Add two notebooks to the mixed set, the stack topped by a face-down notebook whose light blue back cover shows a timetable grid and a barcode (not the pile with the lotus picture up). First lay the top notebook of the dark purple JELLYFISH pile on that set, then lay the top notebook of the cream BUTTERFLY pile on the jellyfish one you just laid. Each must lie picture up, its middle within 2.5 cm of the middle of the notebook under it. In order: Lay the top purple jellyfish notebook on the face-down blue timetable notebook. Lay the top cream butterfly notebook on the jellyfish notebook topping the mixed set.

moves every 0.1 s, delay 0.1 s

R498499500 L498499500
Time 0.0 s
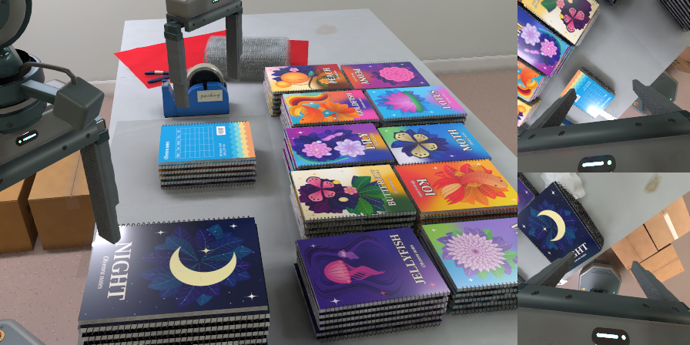C534 R446592339500600500442500418128e371543304 L472604463500600500442500418128e428518533

R498497500 L498497500
R498492500e502494502 L498492500e502492497
R499484500e502486502 L499484500e502484497
R499476500e502477502 L499475500e502476497
R498469500e502472503 L498468500e501471498
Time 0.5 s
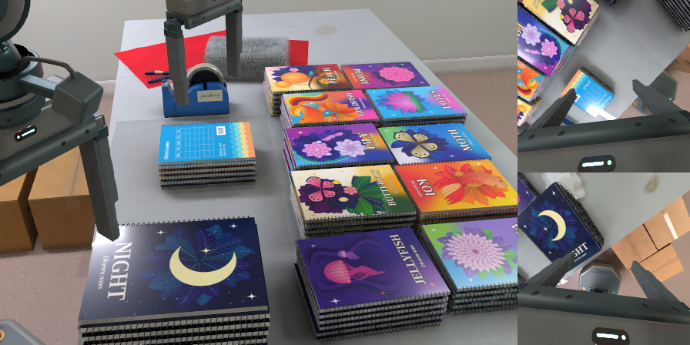C534 R446589339500600500442500418128e371540304 L472601462500600500442500418128e428514533

R498465500e502469503 L498465500e501469498
R498465500e502469503 L498465500e501468498
R498467500e502470502 L498467500e501468497
R498470500e502471502 L498469500e502470497
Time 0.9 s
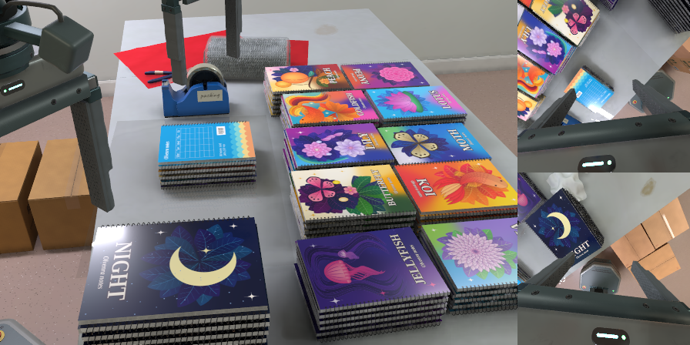C534 R446579339500600500442500418128e371530304 L472591462500600500442500418128e427505533

R498469499e502471502 L498469500e502469497
R498469499e502470502 L499468500e502469498
R498468499e502470502 L498468500e502468497
R498469500e502470502 L498468500e502469497
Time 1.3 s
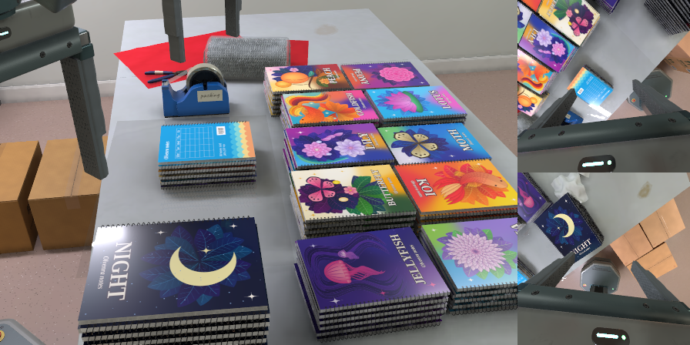C534 R446569339500600500442500418128e371520304 L472581462500600500442500418128e427495533

R498470500e502472502 L498470500e502469497
R498472500e502472502 L498471500e502470497
R498476500e502475502 L499475500e503472497
R498482500e502481501 L498482500e503478497
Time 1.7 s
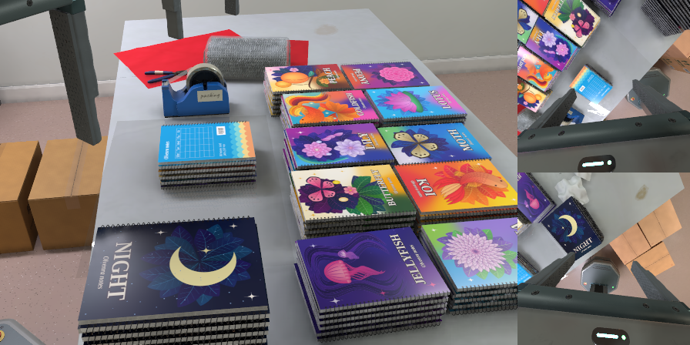C534 R446559339500600500442500418128e371511304 L472571462500600500442500418128e427486533

hold
hold
hold
hold
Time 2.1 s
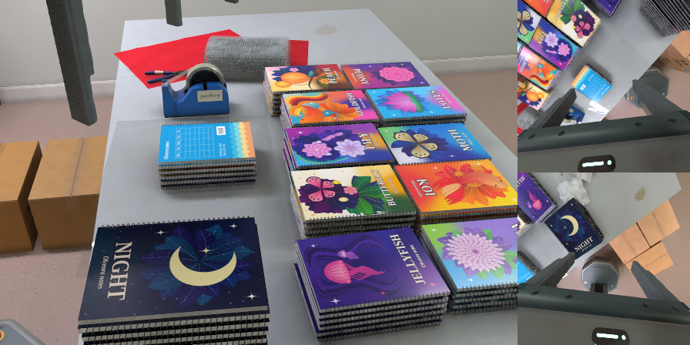C534 R446557339500600500442500418128e371508304 L472569462500600500442500418128e428483533

hold
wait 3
L499500499499499500500
L500502497496498500500
L502506494492496500500e499509505
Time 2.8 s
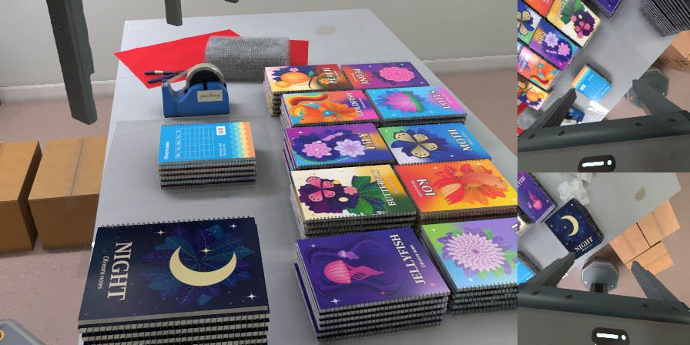C534 R446557339500600500442500418128e371508304 L472569462500600499443499418128e428483534

L504509490488494501500e498513509
L506513487484492501500e497517511
L509515482480490501500e496525515
L513517478476488501500e495532517
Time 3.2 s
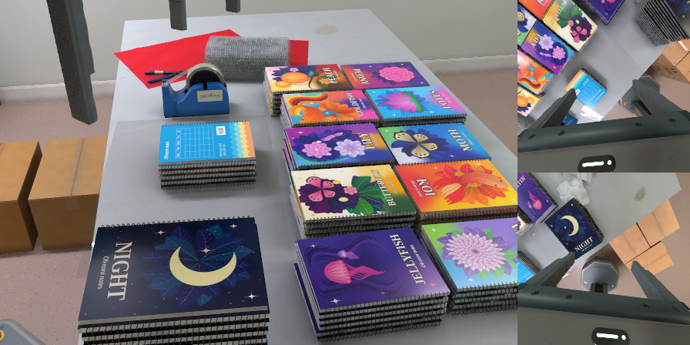C534 R446557339500600500442500418128e371508304 L474573459499599486448488415128e426489538

L517518474473485501500e494538519
L522518471470483501500e494543518
L526518468467480501500e494549517
L532518466466478501500e495557515
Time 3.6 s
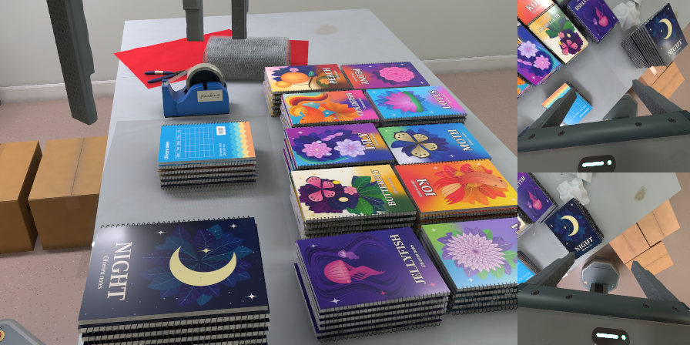C534 R446557339500600500442500418128e371508304 L480579451503591458462462416128e424501544

L536518465465476501500e496564511
Re503500503 L541518465464475501500e497568507
L544519466464473501500e498571502
L546521466465472501500e500574495
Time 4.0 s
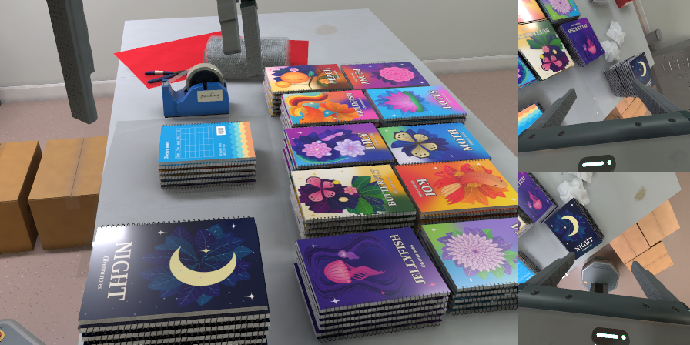C534 R446557339500600500442500418128e371508304 L494586439519566427486428432128e422521547

L547524468467471501500e502576488
L546526468470471502500e503575482
L543529469472471502500e505572475
L540533469475471503500
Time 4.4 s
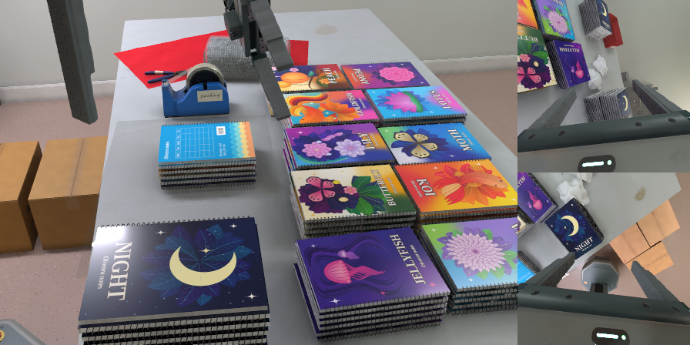C534 R446557339500600500442500418128e371509304 L508593430539542418502411455128e423543543

L535536468478472504500
L529537468481474504500
L523537467484476504500
L518536467487478504500
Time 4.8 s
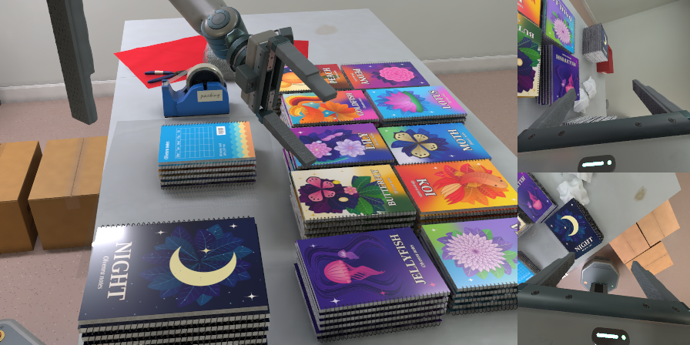C534 R446557339500600500442500418128e371508304 L519604421561525425516403481128e426562532

R498499500 L513533467489480504500
L508530468492482504500e511535455
L504527470494484504500e511528458
L501523474496486503500e511521461
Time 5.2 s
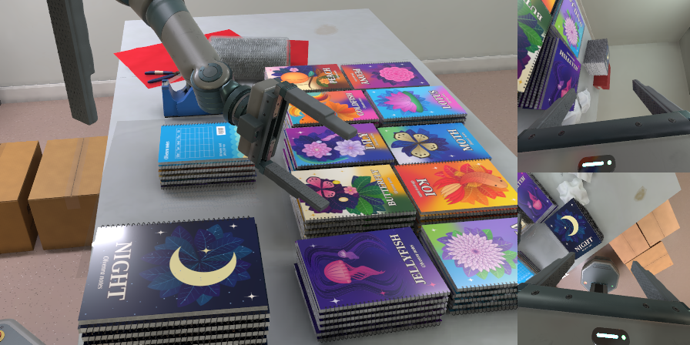C534 R446557339500600500442500418128e371509304 L524616409576519438523403498128e429573518

L500519477497489503500e509517466
L498514481498492502500e507513472
L498509485498494502500e505510478
L498506491499496501500e503507484
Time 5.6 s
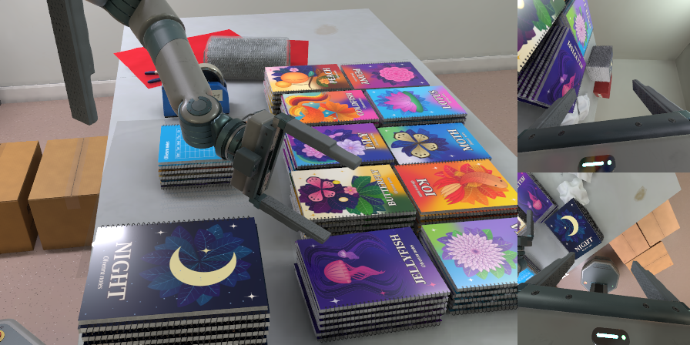C534 R446557339500600500442500418128e371508304 L525621403582519446525403503128e432578509

L498502495
hold
hold
hold
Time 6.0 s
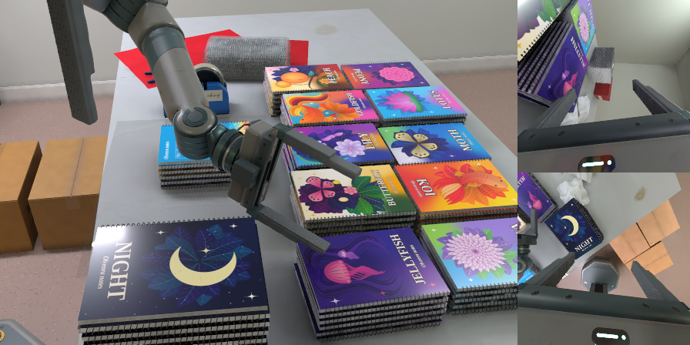C534 R446557339500600500442500418128e371508304 L525623402583519448526403505128e432579508

hold
hold
L498498499
L497497499
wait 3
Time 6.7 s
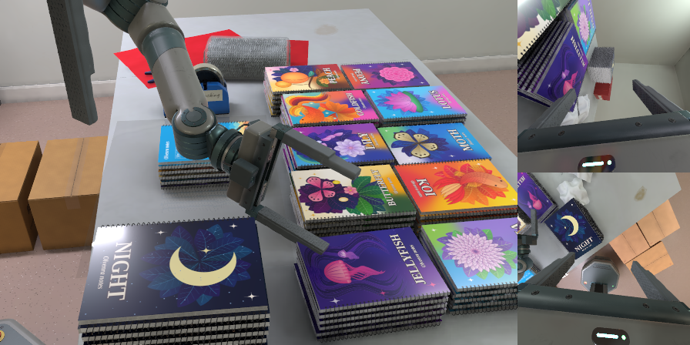C534 R446557339500600500442500418128e371508304 L524622401583519448526403505128e432579508

L501508501500500500460
L504518501500500500460
L505526501500500500460
L505528501500500500460
L503526501500499500460
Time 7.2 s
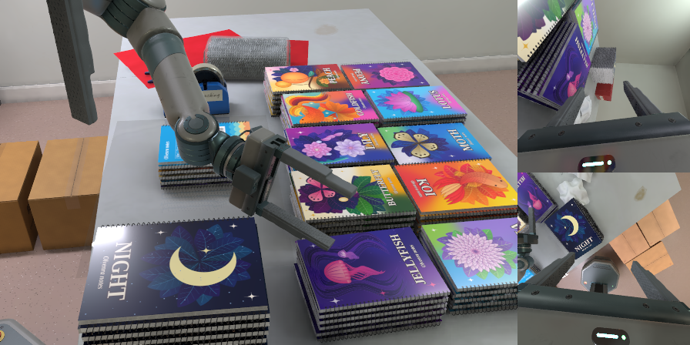C534 R446557339500600500442500418128e371508304 L526628402583519448526403505068e430583505

L501523501500499500484
L500518501
L499513500
L499507500
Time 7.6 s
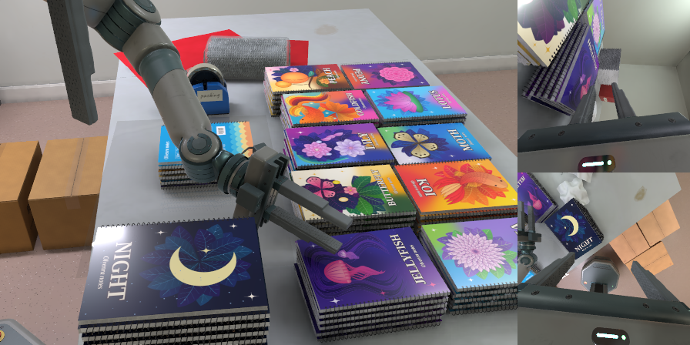C534 R446557339500600500442500418128e371508304 L527636402583519448526403505037e428587502

hold
hold
hold
hold
L498499500
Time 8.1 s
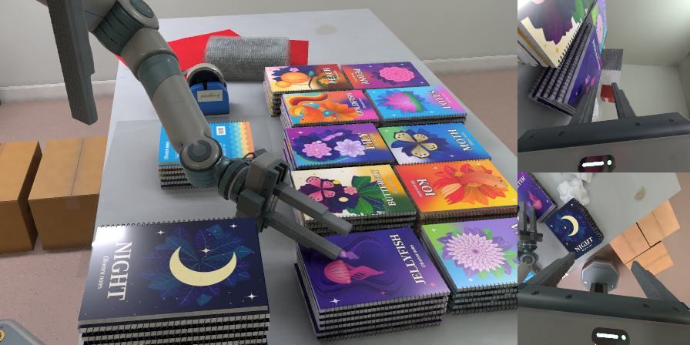C534 R446557339500600500442500418128e371508304 L527637402583519448526404505037e428588501

L498501500
L498503500
L498505500
L499505500
L499506500
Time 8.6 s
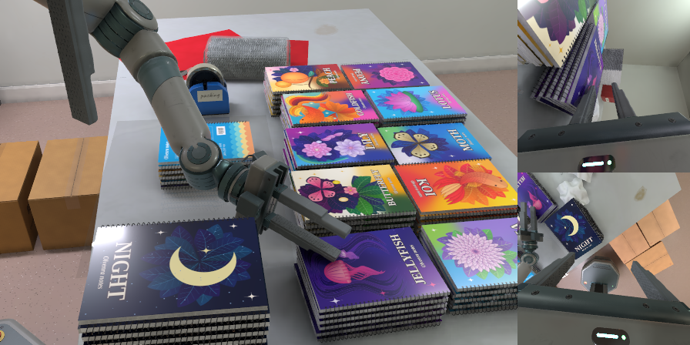C534 R446557339500600500442500418128e371508304 L527639402583519448526404505037e427589501

L499505500
L498506500
L499498500
hold
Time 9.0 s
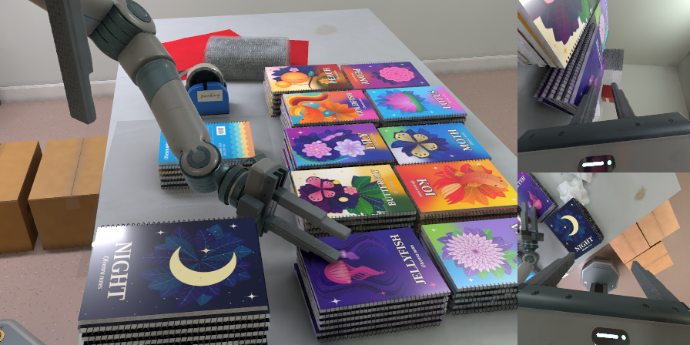C534 R446557339500600500442500418128e371508304 L527639402583519448525403506036e426590500

hold
hold
hold
hold
L496500499
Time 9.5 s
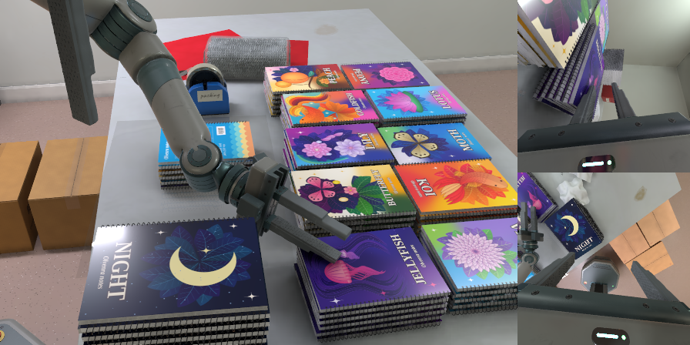C534 R446557339500600500442500418128e371508304 L527639402583519448526403505036e427589500

L492501499
L480501496
L468500494
L462500494
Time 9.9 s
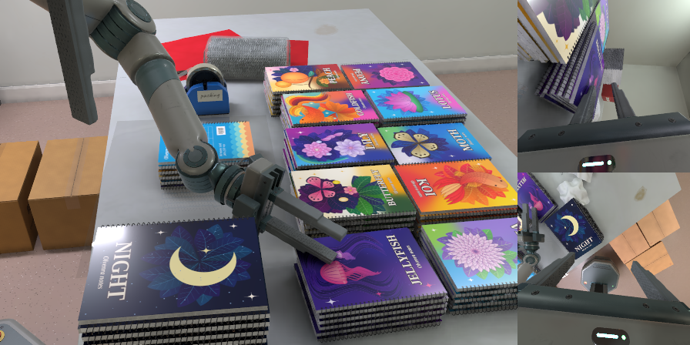C534 R446557339500600500442500418128e371508304 L523639401583519448525403506036e426590502

L464500494
L473495496
L479491496
L468491495
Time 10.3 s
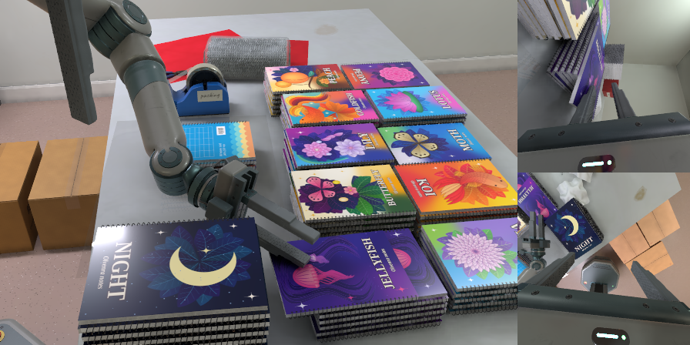C534 R446557339500600500442500418128e371508304 L513639399583519448526404505037e423590504

L452493492
L445502490
L451510491e486513500
L472521495
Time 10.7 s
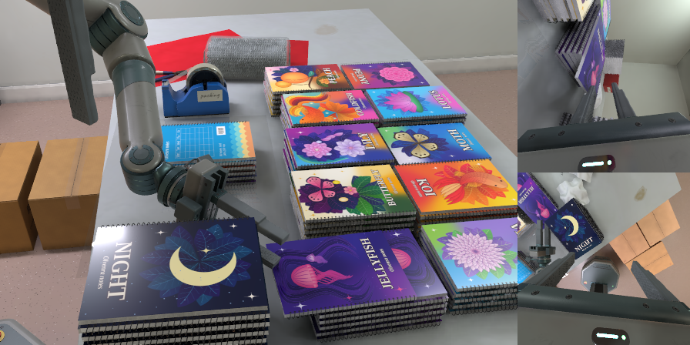C534 R446557339500600500442500418128e371508304 L499639397583520448526404505037e420593507

L495527499
L524524504
L543516507
L540506508
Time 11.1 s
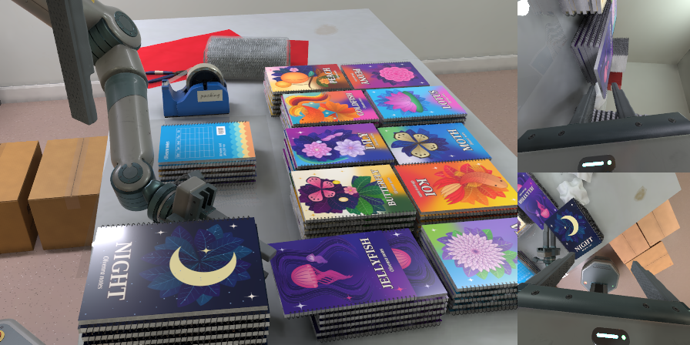C534 R446557339500600500442500418128e371508304 L505647397583519448525403505037e418596503

hold
hold
L501498500
hold
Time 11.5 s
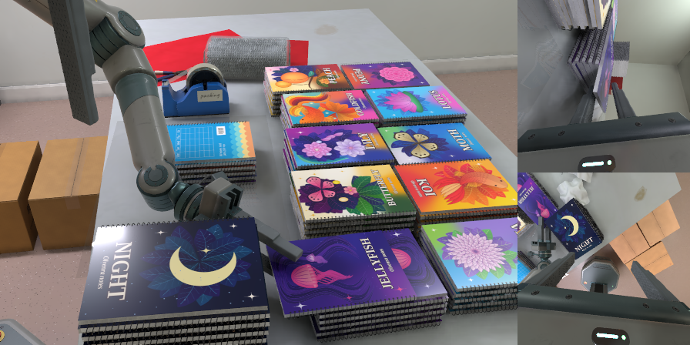C534 R446557339500600500442500418128e371508304 L508647399583519448526404505037e420595502

hold
L499499500
hold
L499499500
hold
L499499500
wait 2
L499499500501500499464
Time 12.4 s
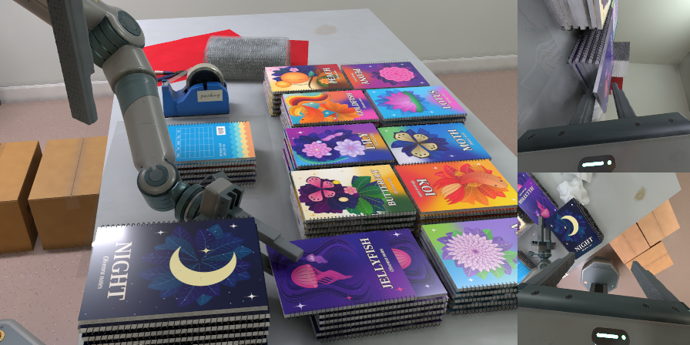C534 R446557339500600500442500418128e371508304 L509647399583519448526404505037e420595502

hold
hold
hold
L498499500
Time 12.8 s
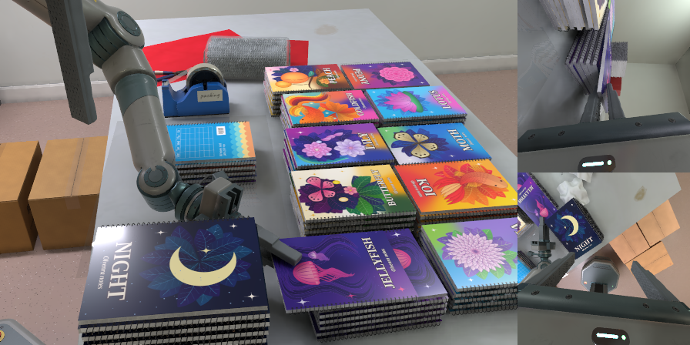C534 R446557339500600500442500418128e371508304 L509646399584517448522403505013e420595501

L498493500
L498483500500501504500
L498472500
L493462506500501504500
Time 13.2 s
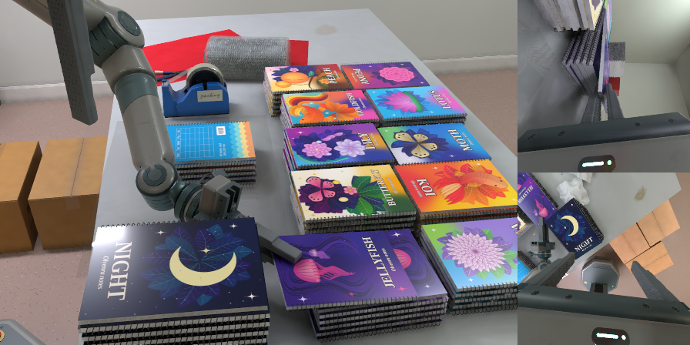C534 R446557339500600500442500418128e371508304 L509643399584516449522403505010e421593504

L485457516e512468532
L476461530e506465543
L468470543500501501500e498466549
L461484552
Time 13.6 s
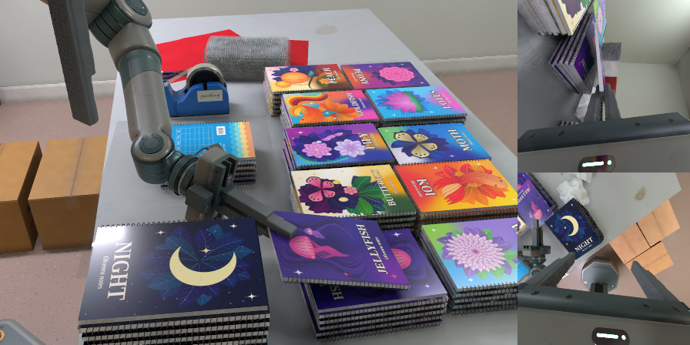C534 R447557339500600500442500418128e371508304 L505631404583520448526403504006e423583516

L458492556
L458496557499501499500
L458498557500502499500
L458499557500502499500
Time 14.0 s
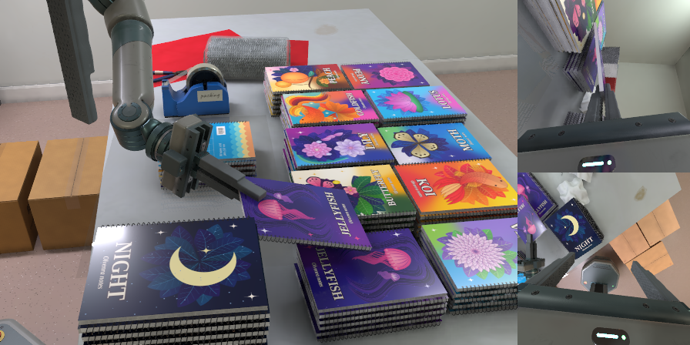C534 R446557339500600500442500418128e371508304 L490629424582520447526404504006e417574532

L458499557500502499500
L457499557
L457499557499502499500
L457499557e494461525
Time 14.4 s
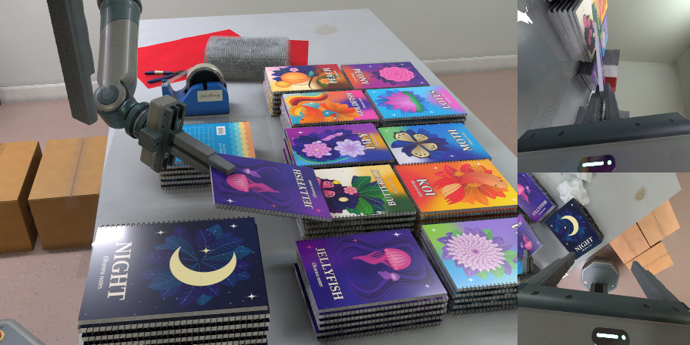C534 R446557339500600500442500418128e371508304 L477629442581520446526404504006e412562544

L457499557500502499500
L457499557
L457499557500502499500
L457499558
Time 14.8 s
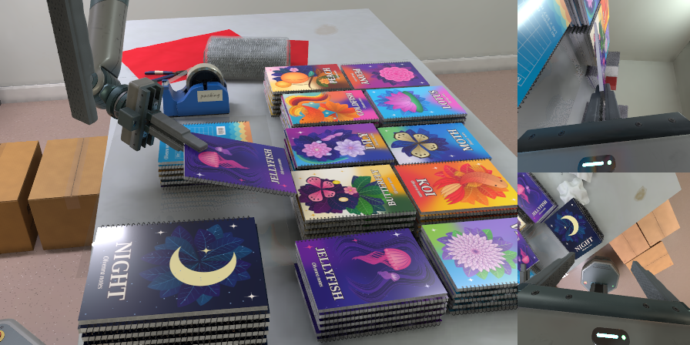C534 R446557339500600500442500418128e371509304 L463630459580520444526404503006e411550550

L457499558
L457499558500501499500
L458499558
L460500555500501499500
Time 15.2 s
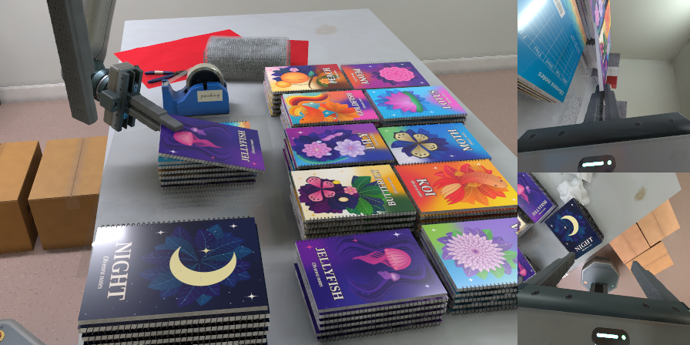C534 R446557339500600500442500418128e371509304 L450630478580520443526403503006e410541553

L462502551
L468505543
L475511534
L482514523
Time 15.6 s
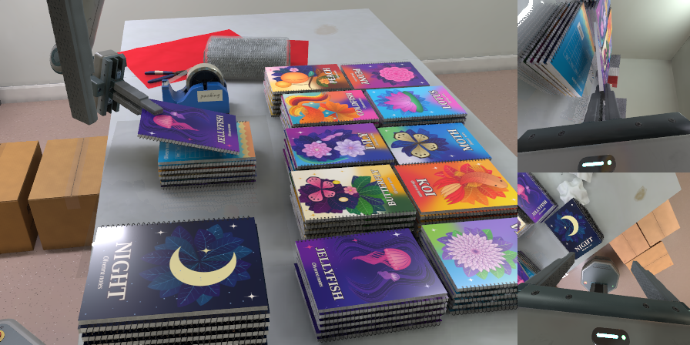C534 R446557339500600500442500418128e371509304 L440631491579520442526403502006e408540555

L489515514
L493512507
hold
hold
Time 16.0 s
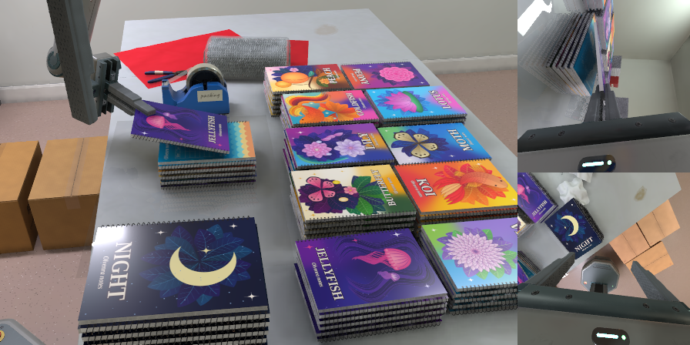C534 R446557339500600500442500418128e371509304 L437636496579519442526403503006e405544555

hold
hold
L499504500500500499530
L499510500
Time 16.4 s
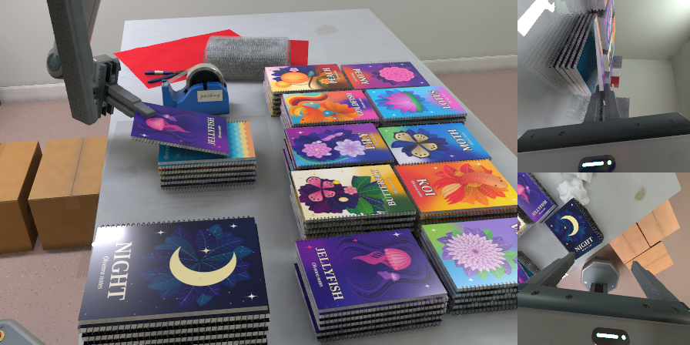C534 R446557339500600500442500418128e371509304 L437636496579520442526403502020e405544555

L499518500
L499522500
L498523500
L494521498
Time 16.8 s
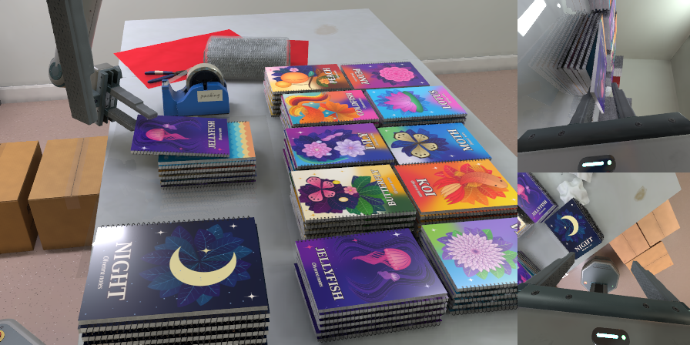C534 R446557339500600500442500418128e371509304 L437643496579519442525403503036e402550555

L481514493
L467506487
L462499483500499501500
L466493482
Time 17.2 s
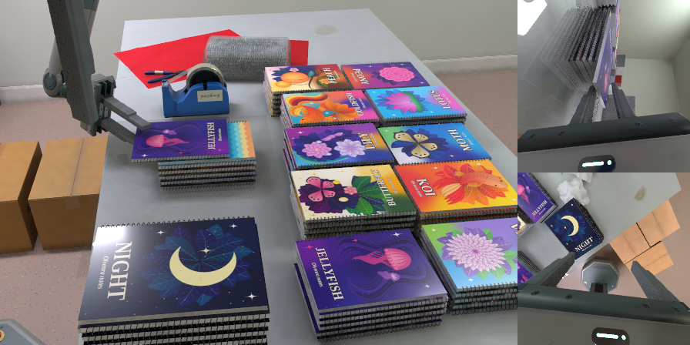C534 R446557339500600500442500418128e371509304 L429646493580519443525403503036e398555555

L478487485
L491483489
L507485494
L519490498
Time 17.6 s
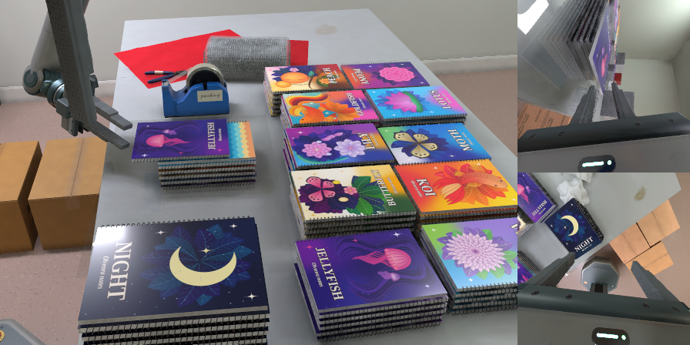C534 R446557339500600500442500418128e371509304 L425642489580520443526403503036e398554556

L530495502
L535497504
L534498504
L529498503
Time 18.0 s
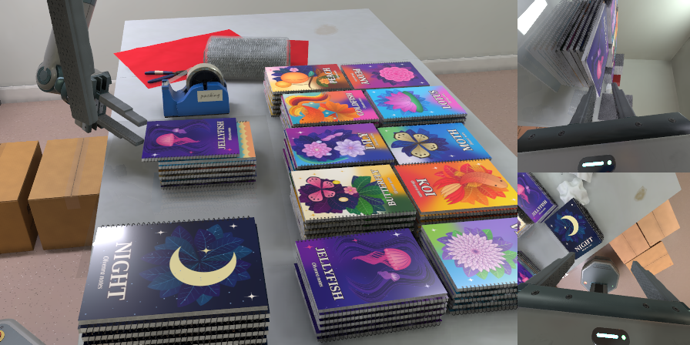C534 R446557339500600500442500418128e371509304 L435642490580519443526403503036e402551555

L520498502
L510498501
L497495500
L489492499
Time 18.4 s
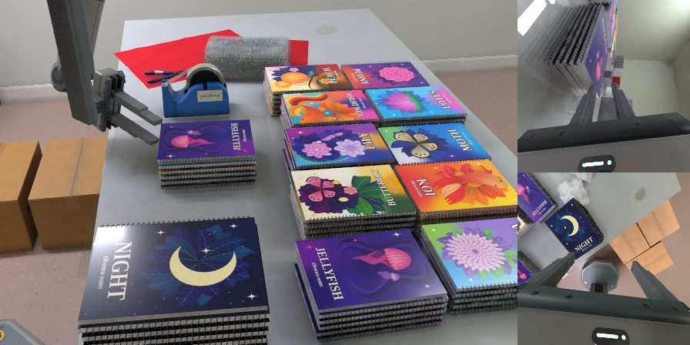C534 R446557339500600500442500418128e371509304 L440641490580519443526403503036e403549555

L487492499
hold
hold
hold
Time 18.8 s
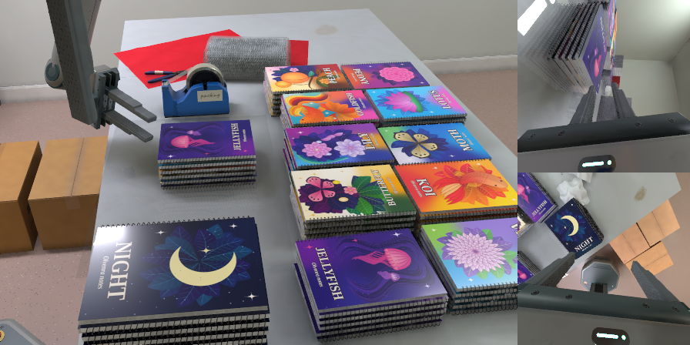C534 R446557339500600500442500418128e371509304 L437639490580520443526403503036e403548555

hold
L498487500
L501475499
L516469491500498500500
L534470481501495500500
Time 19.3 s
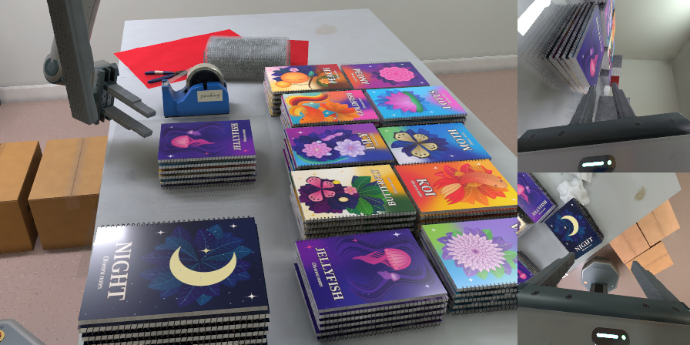C534 R446557339500600500442500418128e371509304 L438634489580520443526403503036e406544555

L550479472502491500500
L559487468503487500500
L562494467504484500500
L563498467504483500500e506524489
